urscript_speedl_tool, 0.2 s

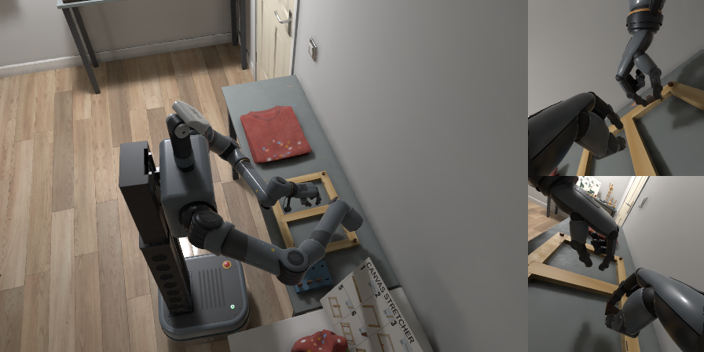R 306 1493 919, -12 99 5, 9 -4 99, 6, tips 17 29 124, 25 60 125, 6 44 67, -13 42 60. L 228 1479 992, 30 95 9, -91 32 -28, 5, tips 17 -32 124, 25 -62 125, 6 -44 75, -13 -40 67. Base. Camera 1575, 1 79 61, 100 -2 0

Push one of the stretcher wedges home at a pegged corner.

speedl(in_tool([-0.072, -0.065, 0.018, 0.00, -0.64, -0.34]), a=5) # right
rq_move(255) # right
set_thumb([0.000, 0.000, 0.000]) # right
set_index([0.000, 0.000, 0.000]) # right
set_middle([0.000, 0.000, 0.000]) # right
set_ring([0.000, 0.000, 0.000]) # right
speedl(in_tool([-0.002, -0.023, 0.058, -0.68, -0.04, 0.07]), a=5) # left
rq_move(243) # left
set_thumb([0.000, 0.000, 0.000]) # left
set_index([0.000, 0.000, 0.000]) # left
set_middle([0.000, 0.000, 0.000]) # left
set_ring([0.000, 0.000, 0.000]) # left
set_base([0.000, 0.000, 0.00])
